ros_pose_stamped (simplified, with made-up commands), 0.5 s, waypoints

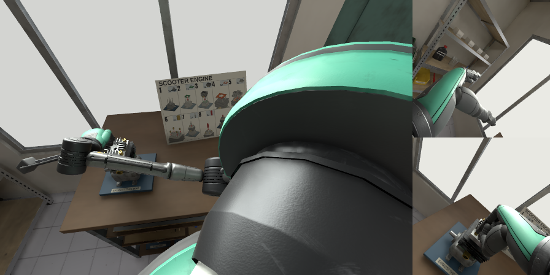R 524 -142 195, 23 -11 -97, 80 -54 25, 0, tips 21 44 80, 17 47 124, 6 44 75, -10 40 66, -22 39 60. L 398 389 520, 63 -77 -9, -78 -61 -15, 96, tips 15 12 123, 21 -106 124, 4 -106 125, -13 -107 122, -28 -104 102. Base. Head -54 48. Camera 42 -63 643, 40 -55 -74, -81 -58 0
right_pose: {position: {x: 0.5239, y: -0.1422, z: 0.1951}, orientation: {x: 0.875, y: 0.467, z: 0.074, w: 0.105}}
right_gripper: {position: 0.0000}
right_thumb: {thumb_x: 0.0210, thumb_y: 0.0440, thumb_z: 0.0803}
right_index: {index_x: 0.0174, index_y: 0.0466, index_z: 0.1240}
right_middle: {middle_x: 0.0060, middle_y: 0.0436, middle_z: 0.0746}
right_ring: {ring_x: -0.0102, ring_y: 0.0398, ring_z: 0.0663}
right_little: {little_x: -0.0220, little_y: 0.0389, little_z: 0.0600}
left_pose: {position: {x: 0.3976, y: 0.3885, z: 0.5204}, orientation: {x: 0.642, y: -0.365, z: 0.628, w: 0.244}}
left_gripper: {position: 0.0960}
left_thumb: {thumb_x: 0.0150, thumb_y: 0.0120, thumb_z: 0.1231}
left_index: {index_x: 0.0211, index_y: -0.1056, index_z: 0.1242}
left_middle: {middle_x: 0.0040, middle_y: -0.1062, middle_z: 0.1253}
left_ring: {ring_x: -0.0126, ring_y: -0.1069, ring_z: 0.1215}
left_little: {little_x: -0.0281, little_y: -0.1044, little_z: 0.1022}
base: {forward: 0.0000, left: 0.0000, turn_left: 0.000}
head: {pan: -0.948, tilt: 0.830}

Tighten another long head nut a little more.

right_pose: {position: {x: 0.5246, y: -0.1463, z: 0.2052}, orientation: {x: 0.874, y: 0.472, z: 0.061, w: 0.099}}
right_gripper: {position: 0.0005}
right_thumb: {thumb_x: 0.0213, thumb_y: 0.0447, thumb_z: 0.0804}
right_index: {index_x: 0.0164, index_y: 0.0514, index_z: 0.1250}
right_middle: {middle_x: 0.0059, middle_y: 0.0433, middle_z: 0.0749}
right_ring: {ring_x: -0.0102, ring_y: 0.0399, ring_z: 0.0665}
right_little: {little_x: -0.0221, little_y: 0.0391, little_z: 0.0598}
left_pose: {position: {x: 0.4016, y: 0.3874, z: 0.5196}, orientation: {x: 0.644, y: -0.365, z: 0.627, w: 0.244}}
base: {forward: 0.0003, left: 0.0001, turn_left: 0.000}
